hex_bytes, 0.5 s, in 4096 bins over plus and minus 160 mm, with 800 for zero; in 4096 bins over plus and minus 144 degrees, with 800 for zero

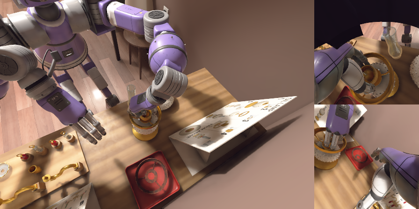R -201 440 195, 0 100 0, 81 0 -58, 96, tips 15 -33 109, 22 127 109, 4 127 111, -12 128 107. L -12 505 268, 18 98 0, 98 -18 -5, 49, tips 14 -14 125, 23 -77 125, 6 -78 126, -11 -43 56. Camera 672, 6 85 52, 100 -7 0

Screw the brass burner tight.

8008008008008008000008008008008008008008008008008008008007ED80A7E07FB89A4906D38028158008007DA8078017E47FE80E821877
